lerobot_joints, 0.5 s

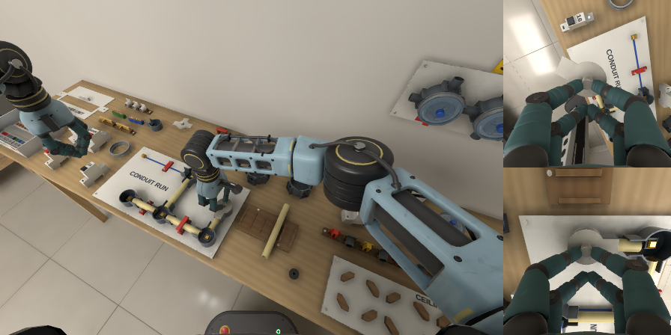R joints 76 -10 -100 60 81 -79 -83, 443 103 907, -1 -4 -100, -91 42 -1, 8, tips 19 -13 130, 19 11 131, -19 6 130, -19 -4 130. L joints 77 67 -67 82 -97 99 -34, 502 443 1073, 0 1 -100, 68 -73 0, 7, tips 19 12 130, 19 -11 131, -19 -4 130, -19 6 130. Torso joints 781. Base. Head 0 52. Camera 129 3 1474, 61 0 -79, 0 -100 0
{"right_j1.pos": 76.1, "right_j2.pos": -9.7, "right_j3.pos": -99.8, "right_j4.pos": 60.5, "right_j5.pos": 81.3, "right_j6.pos": -79.2, "right_j7.pos": -82.7, "right_grip.pos": 7, "right_thumb_x.pos": 19.0, "right_thumb_y.pos": -13.0, "right_thumb_z.pos": 130.3, "right_index_x.pos": 18.6, "right_index_y.pos": 11.2, "right_index_z.pos": 130.5, "right_middle_x.pos": -18.6, "right_middle_y.pos": 6.5, "right_middle_z.pos": 130.1, "right_ring_x.pos": -18.6, "right_ring_y.pos": -4.5, "right_ring_z.pos": 130.3, "left_j1.pos": 76.5, "left_j2.pos": 67.3, "left_j3.pos": -67.4, "left_j4.pos": 81.8, "left_j5.pos": -97.2, "left_j6.pos": 99.2, "left_j7.pos": -34.3, "left_grip.pos": 6, "left_thumb_x.pos": 18.5, "left_thumb_y.pos": 11.5, "left_thumb_z.pos": 130.0, "left_index_x.pos": 18.6, "left_index_y.pos": -11.3, "left_index_z.pos": 130.6, "left_middle_x.pos": -18.6, "left_middle_y.pos": -4.0, "left_middle_z.pos": 130.3, "left_ring_x.pos": -18.6, "left_ring_y.pos": 5.7, "left_ring_z.pos": 130.0, "t1.pos": 781.3, "forward.pos": 0.0, "left.pos": 0.0, "turn_left.pos": 0.0, "pan.pos": -0.1, "tilt.pos": 52.1}

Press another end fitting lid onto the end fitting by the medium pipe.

{"right_j1.pos": 74.7, "right_j2.pos": -10.6, "right_j3.pos": -100.4, "right_j4.pos": 58.0, "right_j5.pos": 80.8, "right_j6.pos": -78.1, "right_j7.pos": -83.8, "right_grip.pos": 0, "right_thumb_x.pos": 19.0, "right_thumb_y.pos": -3.1, "right_thumb_z.pos": 127.3, "right_index_x.pos": 19.6, "right_index_y.pos": -4.9, "right_index_z.pos": 123.4, "right_middle_x.pos": -18.6, "right_middle_y.pos": -8.5, "right_middle_z.pos": 123.1, "right_ring_x.pos": -18.6, "right_ring_y.pos": 10.5, "right_ring_z.pos": 122.3, "left_j1.pos": 76.6, "left_j2.pos": 67.0, "left_j3.pos": -67.5, "left_j4.pos": 81.3, "left_j5.pos": -97.3, "left_j6.pos": 99.2, "left_j7.pos": -34.5, "left_grip.pos": 0, "left_thumb_x.pos": 18.5, "left_thumb_y.pos": -6.5, "left_thumb_z.pos": 120.8, "left_index_x.pos": 20.6, "left_index_y.pos": 19.7, "left_index_z.pos": 111.6, "left_middle_x.pos": -18.6, "left_middle_y.pos": 23.7, "left_middle_z.pos": 110.4, "left_ring_x.pos": -18.6, "left_ring_y.pos": -20.5, "left_ring_z.pos": 112.3, "t1.pos": 781.1, "forward.pos": 0.0, "left.pos": 0.0, "turn_left.pos": 0.0, "pan.pos": -0.1, "tilt.pos": 52.1}
